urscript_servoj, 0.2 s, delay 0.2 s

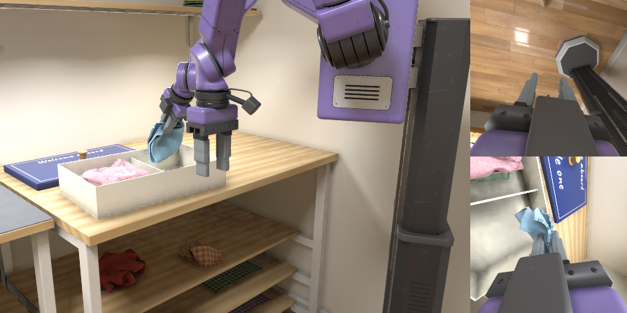R joints 126 -8 16 93 -78 -41 45, 616 -180 167, 53 -35 -77, 65 -42 64, 17. L joints 160 28 2 144 -53 -36 33, 318 255 191, 0 0 -100, -46 -89 0, 45. Torso joints 833. Base. Camera 42 1075 455, 26 -93 -27, -96 -27 1
servoj([2.1931, -0.1358, 0.2747, 1.6286, -1.3539, -0.7237, 0.7821]) # right
rq_move(210) # right
servoj([2.7994, 0.4830, 0.0390, 2.5122, -0.9320, -0.6231, 0.5707]) # left
rq_move(134) # left
set_torso([0.833])
set_base([0.000, 0.000, 0.0000])

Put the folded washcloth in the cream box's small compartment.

servoj([2.0764, -0.1841, 0.2355, 1.5783, -1.4934, -0.7294, 0.9592]) # right
rq_move(232) # right
servoj([2.8027, 0.4840, 0.0407, 2.5128, -0.9270, -0.6276, 0.5700]) # left
